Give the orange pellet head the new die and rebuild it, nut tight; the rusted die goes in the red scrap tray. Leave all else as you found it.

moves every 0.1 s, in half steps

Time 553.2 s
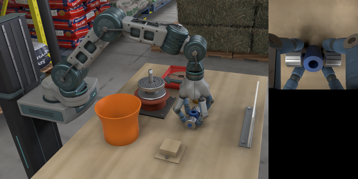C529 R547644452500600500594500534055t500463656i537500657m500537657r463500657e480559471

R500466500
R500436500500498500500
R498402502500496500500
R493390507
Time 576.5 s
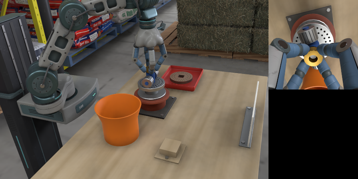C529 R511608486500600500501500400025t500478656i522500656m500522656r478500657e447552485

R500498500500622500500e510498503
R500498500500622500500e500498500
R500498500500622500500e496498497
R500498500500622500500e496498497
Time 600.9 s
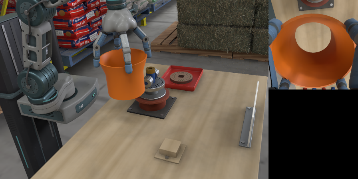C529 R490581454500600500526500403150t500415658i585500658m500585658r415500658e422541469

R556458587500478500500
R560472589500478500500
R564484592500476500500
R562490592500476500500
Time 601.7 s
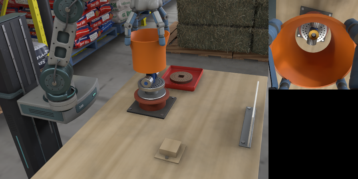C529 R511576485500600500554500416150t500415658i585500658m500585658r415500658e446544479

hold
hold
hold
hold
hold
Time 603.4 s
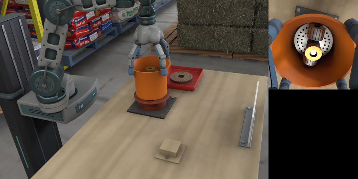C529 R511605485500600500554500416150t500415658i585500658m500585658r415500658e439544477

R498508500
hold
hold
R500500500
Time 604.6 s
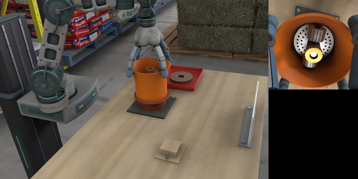C529 R511606486500600500554500416160t500406658i594500658m500593658r407500658e439544477

Ri501500500
hold
R500494500
R500474500
R500448500
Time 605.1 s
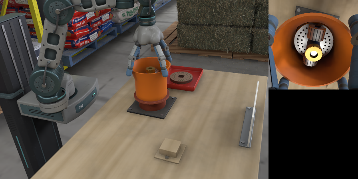C529 R511604485500600500554500416160t500407657i594500658m500593657r406500658e439544477

R498428500
R493420503
R477422509
R460430512
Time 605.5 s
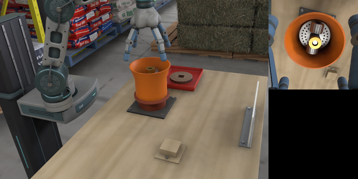C529 R509588486500600501554500416160t500407657i594500658m500593657r406500658e439542478

R452444513
R456460514
R473480508
hold
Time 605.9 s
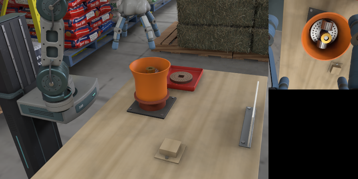C529 R500579488501600500554500416160t500407657i594500658m500593657r406500658e433541478

hold
hold
R500500502
hold
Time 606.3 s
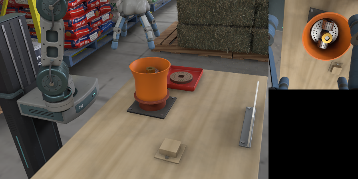C529 R500579489500600500554500416160t500407657i594500658m500593657r406500658e434541478

hold
hold
hold
hold
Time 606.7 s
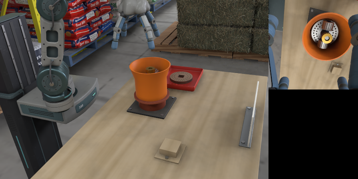C529 R500580489500600500554500416160t500407657i594500658m500593657r406500658e434541478

hold
hold
hold
hold
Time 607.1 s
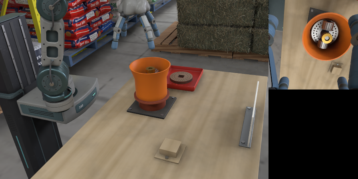C529 R500580489500600500554500416160t500407657i594500658m500593657r406500658e434541478

done
